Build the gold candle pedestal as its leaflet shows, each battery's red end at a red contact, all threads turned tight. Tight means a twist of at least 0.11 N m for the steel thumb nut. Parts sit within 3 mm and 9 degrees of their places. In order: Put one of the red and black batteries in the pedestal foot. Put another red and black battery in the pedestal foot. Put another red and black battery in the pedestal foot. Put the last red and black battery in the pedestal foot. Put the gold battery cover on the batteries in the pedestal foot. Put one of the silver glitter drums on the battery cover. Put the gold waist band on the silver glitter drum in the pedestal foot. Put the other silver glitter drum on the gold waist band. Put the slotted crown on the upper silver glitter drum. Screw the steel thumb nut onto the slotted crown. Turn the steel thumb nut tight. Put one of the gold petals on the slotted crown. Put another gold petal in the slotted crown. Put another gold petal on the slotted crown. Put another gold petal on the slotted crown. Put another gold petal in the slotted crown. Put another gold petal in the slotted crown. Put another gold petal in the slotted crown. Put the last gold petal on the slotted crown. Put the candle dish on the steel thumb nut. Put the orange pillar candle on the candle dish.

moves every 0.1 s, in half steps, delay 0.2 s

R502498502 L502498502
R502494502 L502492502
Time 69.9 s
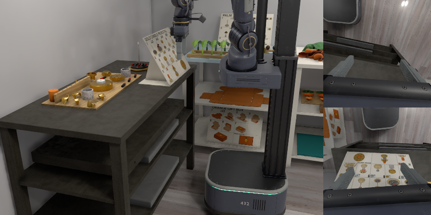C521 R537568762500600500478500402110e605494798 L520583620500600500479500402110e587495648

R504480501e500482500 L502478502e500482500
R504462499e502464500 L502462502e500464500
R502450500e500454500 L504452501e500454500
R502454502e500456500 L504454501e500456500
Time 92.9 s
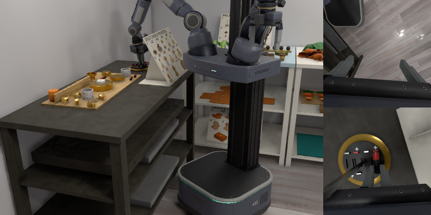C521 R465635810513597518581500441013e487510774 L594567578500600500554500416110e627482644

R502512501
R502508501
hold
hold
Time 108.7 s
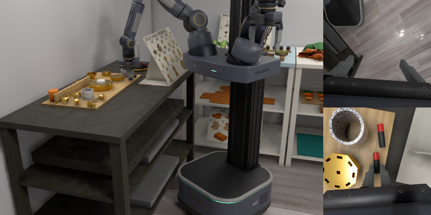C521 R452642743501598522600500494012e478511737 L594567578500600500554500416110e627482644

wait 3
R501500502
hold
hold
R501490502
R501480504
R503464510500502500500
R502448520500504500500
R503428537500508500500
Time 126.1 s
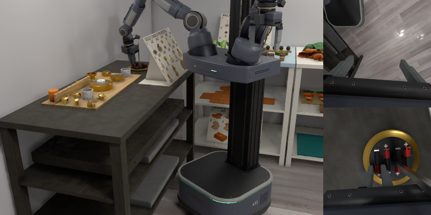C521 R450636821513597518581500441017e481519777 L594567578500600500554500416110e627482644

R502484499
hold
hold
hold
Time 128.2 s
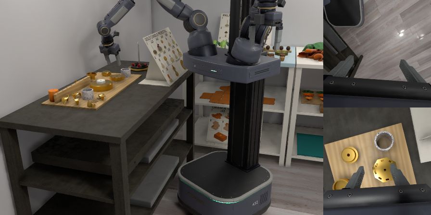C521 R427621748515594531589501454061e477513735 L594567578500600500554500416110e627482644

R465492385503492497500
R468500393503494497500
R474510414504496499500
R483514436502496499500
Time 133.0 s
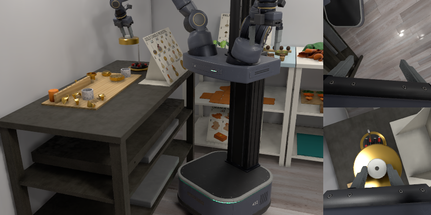C521 R449586792522591534584500446046e500492754 L594567578500600500554500416110e627482644

R537514589502506499500
R531524576
R523526556500504500500
R517520535
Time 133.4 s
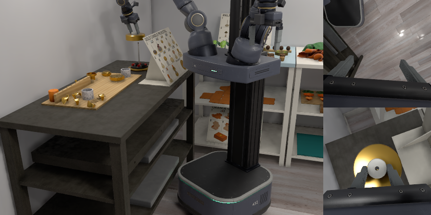C521 R457586812524591533581500442046e502491760 L594567578500600500554500416110e627482644

R510510518
hold
hold
hold
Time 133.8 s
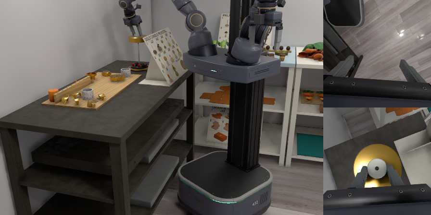C521 R460590818524591533581500441046e500493762 L594567578500600500554500416110e627482644

hold
hold
R501498498
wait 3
R502500501
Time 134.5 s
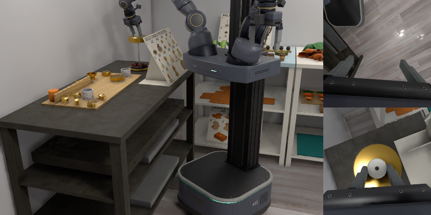C521 R460590818524591533581500441046e500493762 L594567578500600500554500416110e627482644

R502506501
R502518499
R502530499
R502544499
R502556499
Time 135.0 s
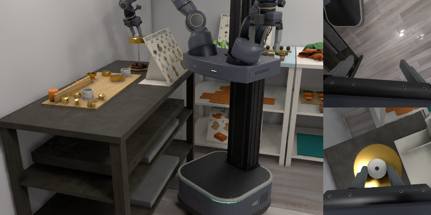C521 R460592818525591533581500441046e499494762 L594567578500600500554500416110e627482644

R502562501
R501564502
R502564499
R502564499
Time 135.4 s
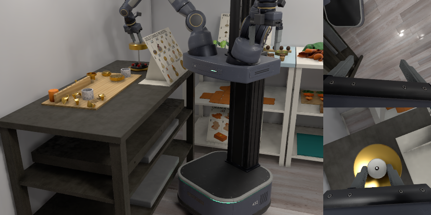C521 R460603818525591533581500441046e493499763 L594567578500600500554500416110e627482644

R502566499
R502564499
R502564499
R502558501
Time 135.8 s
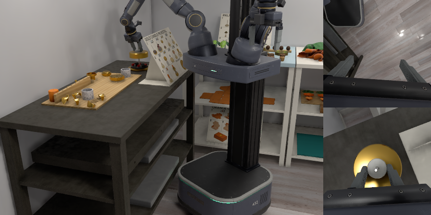C521 R460617818525591533581500441046e485506764 L594567578500600500554500416110e627482644

R502546501
R502534499
R502518499
R502510499
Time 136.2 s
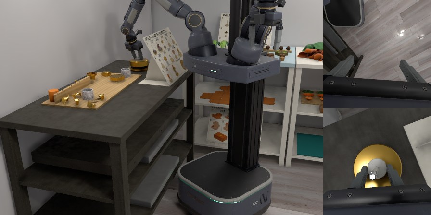C521 R460631818525591533581500441046e478515765 L594567578500600500554500416110e627482644

R502504499
hold
hold
R502498499
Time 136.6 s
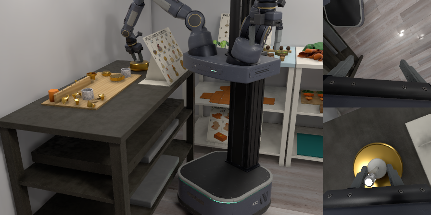C521 R460633818524591533581500441046e478516765 L594567578500600500554500416110e627482644

hold
hold
hold
R502498501500500500513
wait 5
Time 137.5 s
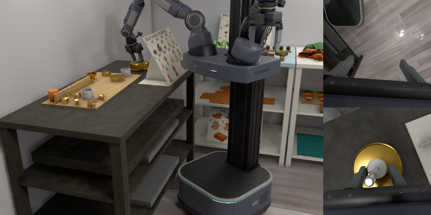C521 R460633818524591533581500441059e478516765 L594567578500600500554500416110e627482644

R502496499
R502488499
R500478492
R496468478500502500500
R489464455
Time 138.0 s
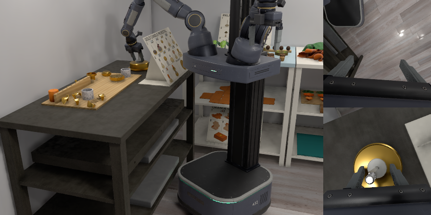C521 R460631818524591533581500441059e478516765 L594567578500600500554500416110e627482644

R479464429500504500500
R470468407500506500515
R465476390500508500500
R463482377498508501500
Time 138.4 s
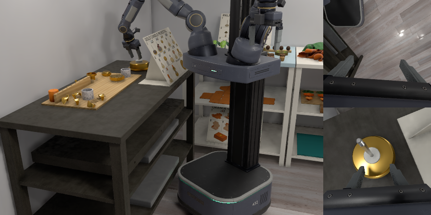C521 R456624807525591533579500439059e481510759 L594567578500600500554500416110e627482644

R463488377498506501500
R465494385500506500500
R469504397500506500500
R475512418
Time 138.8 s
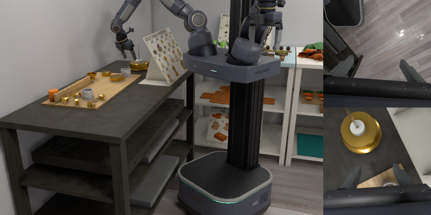C521 R447621779526591531576500435074e480508745 L594567578500600500554500416110e627482644

R483516443498504501500
R490514466
hold
hold
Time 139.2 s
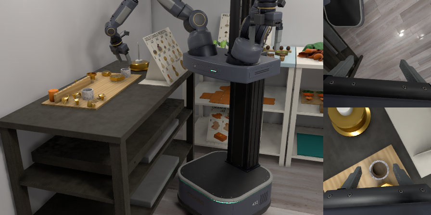C521 R443623766527591530574500433074e478511740 L594567578500600500554500416110e627482644

R502498501500500500500
hold
R500504500
R501514502
R502530501
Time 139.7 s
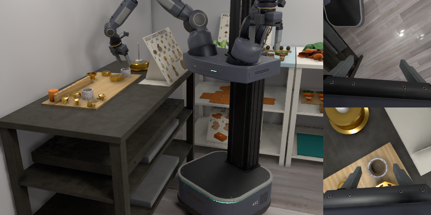C521 R443624765527591530574500432074e478511739 L594567578500600500554500416110e627482644

R502544501
R502550499
R502542499
R502528501500500500500
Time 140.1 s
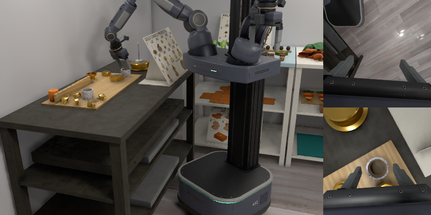C521 R443633765528591530574500433074e474517738 L594567578500600500554500416110e627482644

hold
hold
R500498500500500500474
hold
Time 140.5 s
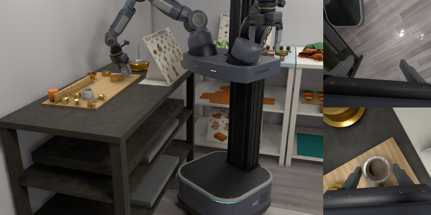C521 R443637765528591530574500433074e472520738 L594567578500600500554500416110e627482644

hold
hold
hold
hold
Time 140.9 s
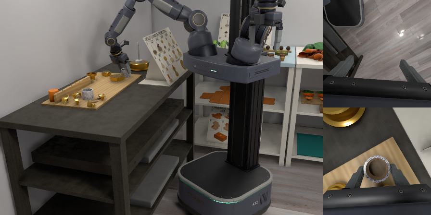C521 R443637765528591530574500433058e472520738 L594567578500600500554500416110e627482644

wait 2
R502490501
R503478503
R508460512500502500500
R516444524500504500500
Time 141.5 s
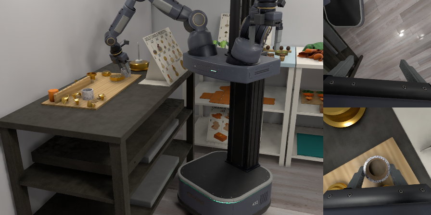C521 R443635765528591530574500433057e473519738 L594567578500600500554500416110e627482644

R526428544500506500500
R533418561500508500500
R540414578499510498500
R544414585499510498500
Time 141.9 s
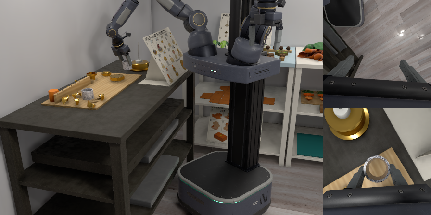C521 R446623772528591529572500430057e478511742 L594567578500600500554500416110e627482644

R547414586500510500500
R549412587502510499500
R549412586502512499500
R546416589500512500500
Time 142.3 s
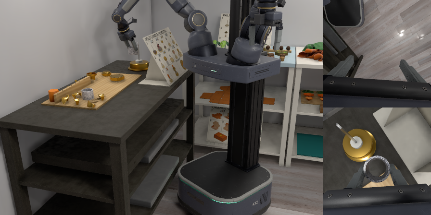C521 R456603791531591527566500425057e492497754 L594567578500600500554500416110e627482644

R535432588500512500500
R520456582499510498500
R502486568501508498500
R490508555502508499500
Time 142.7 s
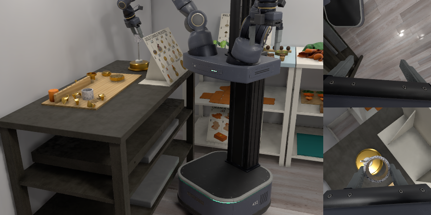C521 R463590807533591524560500420057e500493759 L594567578500600500554500416110e627482644

R482520539e459532504
R483522526501504502500
R489514512
hold
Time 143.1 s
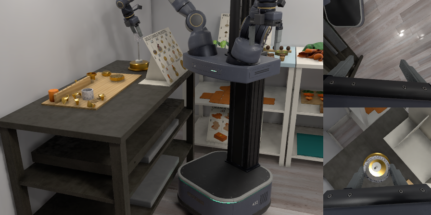C521 R460592818535591523556499417057e492499762 L594567578500600500554500416110e627482644

hold
hold
R502502499
R502504499
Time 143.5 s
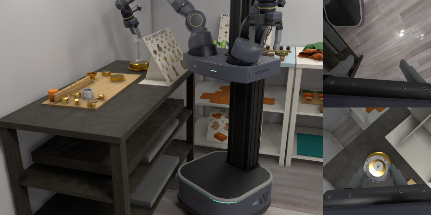C521 R460593818534591523555500417057e492500762 L594567578500600500554500416110e627482644

R504510499
R504518499
R502536499
R502550499
